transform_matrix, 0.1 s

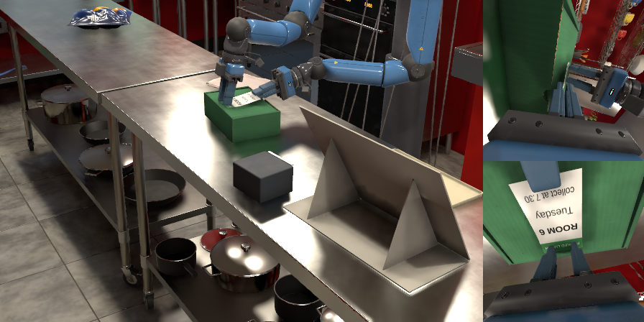R 641 -30 1065, 21 -3 -98, 13 99 0, 30. L 531 -14 1066, 96 -13 -26, 26 -3 97, 6. Base. Camera 1585 1642 1801, -46 -77 -44, -86 52 0
right matrix: -0.969 0.129 0.210 0.641 0.126 0.992 -0.026 -0.030 -0.211 0.002 -0.977 1.065; gripper: 0.030
left matrix: 0.133 0.255 0.958 0.531 0.991 -0.035 -0.128 -0.014 0.001 0.966 -0.258 1.066; gripper: 0.006
base: 0.000 0.000 0.000

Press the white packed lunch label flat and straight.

right matrix: -0.970 0.128 0.205 0.641 0.125 0.992 -0.025 -0.030 -0.206 0.001 -0.978 1.057
left matrix: 0.133 0.256 0.957 0.530 0.991 -0.034 -0.129 -0.013 0.000 0.966 -0.259 1.069; gripper: 0.012
